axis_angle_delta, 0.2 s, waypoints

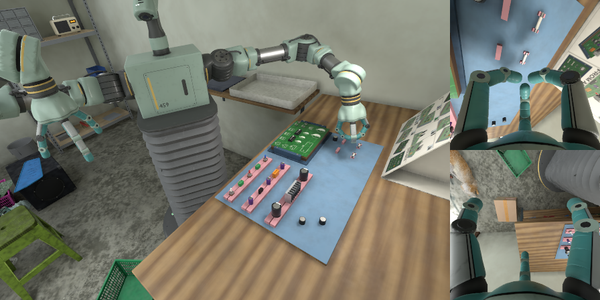R 354 -281 318, 0 0 -100, 0 100 0, 142, tips 0 -82 147, 71 41 147, -71 41 147. L 391 613 86, 24 10 -97, 10 99 13, 12, tips 0 14 132, 13 -7 133, -12 -7 133. Base. Camera 955 -1 624, -79 16 -59, 28 95 -12

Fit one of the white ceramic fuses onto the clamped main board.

right position: 0.0 0.0 0.0
left position: 1.4 1.4 -1.8; rotation: 0.12 -0.16 0.98 9.5; gripper: 1.3; thumb: 0.0 0.0 0.0; index: 0.0 0.0 0.0; middle: -0.1 0.0 0.0
base: 0.0 0.0 0.0
